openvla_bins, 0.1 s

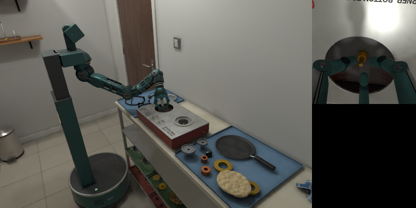R 48 31 1487, 14 90 42, -8 -41 91, 31, tips 0 -26 152, 17 10 152, -22 13 152. Base. Camera 789, -7 -89 -46

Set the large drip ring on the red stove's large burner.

128 128 128 128 128 128 57 128 128 128 128 128 128 128 128 128 128 128 128
